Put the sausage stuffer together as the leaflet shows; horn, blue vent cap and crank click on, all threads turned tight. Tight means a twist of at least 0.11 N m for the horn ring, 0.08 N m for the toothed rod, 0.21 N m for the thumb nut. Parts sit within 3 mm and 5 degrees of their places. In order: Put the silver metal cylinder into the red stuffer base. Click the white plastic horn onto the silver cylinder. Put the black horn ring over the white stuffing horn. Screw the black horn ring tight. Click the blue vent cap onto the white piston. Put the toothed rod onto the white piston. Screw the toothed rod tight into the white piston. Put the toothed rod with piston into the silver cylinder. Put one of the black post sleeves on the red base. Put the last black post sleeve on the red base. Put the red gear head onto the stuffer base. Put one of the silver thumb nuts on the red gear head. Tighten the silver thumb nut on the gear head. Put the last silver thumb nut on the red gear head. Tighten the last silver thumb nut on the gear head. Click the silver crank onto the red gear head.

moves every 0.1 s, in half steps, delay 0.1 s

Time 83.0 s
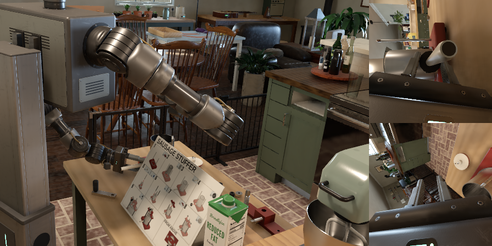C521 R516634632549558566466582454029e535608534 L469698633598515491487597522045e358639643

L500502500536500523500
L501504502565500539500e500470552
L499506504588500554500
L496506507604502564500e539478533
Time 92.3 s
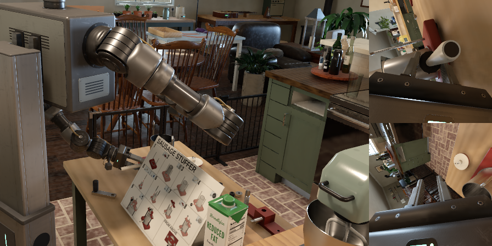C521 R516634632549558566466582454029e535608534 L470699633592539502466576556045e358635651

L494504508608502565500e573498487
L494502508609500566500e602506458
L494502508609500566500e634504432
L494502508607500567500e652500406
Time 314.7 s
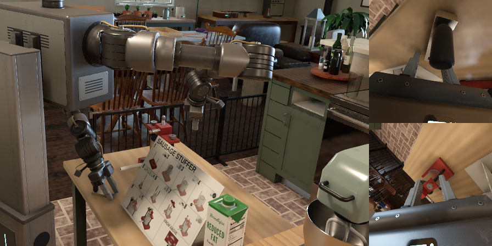C521 R518636605504587550493550414039e552556523 L444710588549586488525500597046e379628653

R500500500500500500540 L502500499500500500460
L500498500500500500472
hold
hold
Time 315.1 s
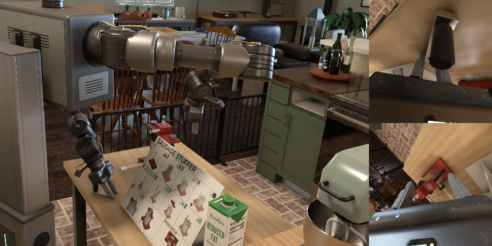C521 R518636605504587550493550414080e552556523 L444710587549586488525500597023e379628653

R494500508496504501500 L500490500
R483504521493510504500 L500472500e503490512
R465510545483520507500 L501452502504506499500e510482520
R448516571474532510500 L505438509512516497500e520472527
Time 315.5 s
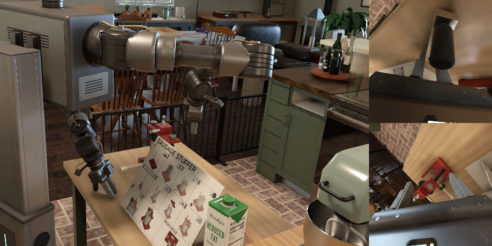C521 R517637607504588547489547413080e552555534 L444707587549586488525499597023e380626655

R436518589470540511500 L508440514523528493500e533464528
R430518595467546509500 L514452521535540490500e550456523
R429518593467548507500 L515468523542550488500e561452518
R429516591466548506500 L517474522547554489500e552458514
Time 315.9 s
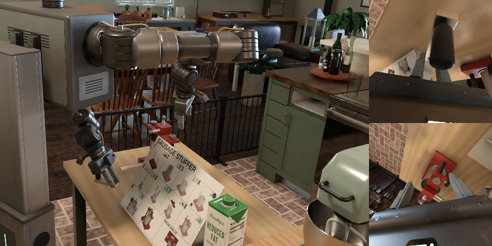C521 R505640624508596527463528411080e540550573 L446697591552585492544482588023e388618659

R430518589468548503500e381484659 L516474520547552491500e542464509
R429516591469548501500e365484647 L519474522548552492500e543464504
R429516591470548496500e350482635 L517474524548550494500e537468504
R427516592469548494500e326490625 L516472527551552496500e540466503
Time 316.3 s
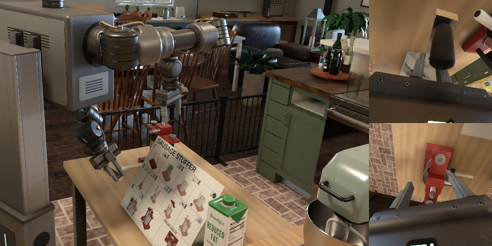C521 R492644641510599503436509424080e516547602 L449692595556583500568455558023e397611661

R435518585471544492500e316508607 L514472525551550496500e544462500
R444522574476540490500e318538584 L515472525551548498500e551458496
R458528556483530492500e348554556 L514472527551546498500e550456492
R478534525493516496500 L515468529554544499500e545460491
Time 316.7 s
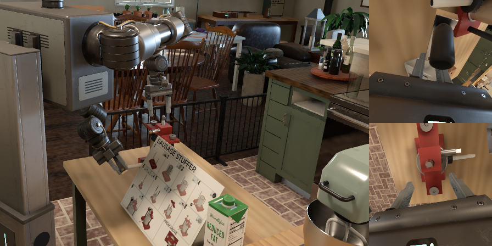C521 R480648657513597480417500445080e482552619 L452687600559580508579440515023e406603660

R497532505 L513466532554544499500e541460492
L516464533556544500500e539464491
L514466535556544500500e526470495
R502500499 L513464538559544502500e509486502
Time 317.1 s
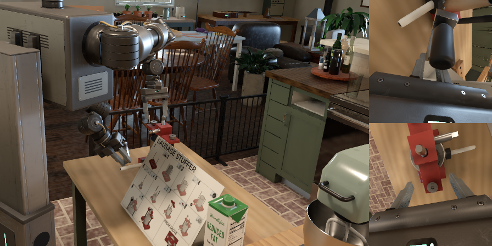C521 R478653658513597478414500449080e478557620 L455680606564575518576443469023e414595659

R498500501 L509464539559542504500
L509460539559538504500
L512456542561534503500
L519446553565528502500
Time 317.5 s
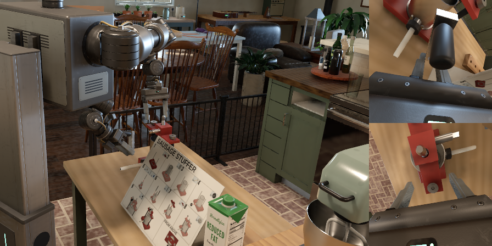C521 R478653658513597478414500448080e479557620 L457673613568568527563464431023e410597661

L527442559563522501500
L536442560555514497500
L540452553541510497500
L538474539522504498500
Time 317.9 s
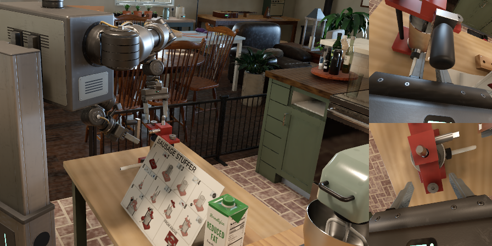C521 R478653658513597478414500448080e479556620 L463662624573554542552495415023e406600663

L530490525
L517500510
hold
hold
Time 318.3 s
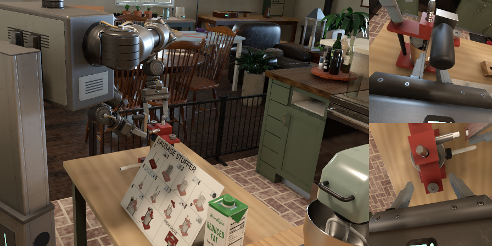C521 R479653658513597478414500448080e479556620 L468660629574551544551500414023e409596663

hold
hold
hold
R501510498
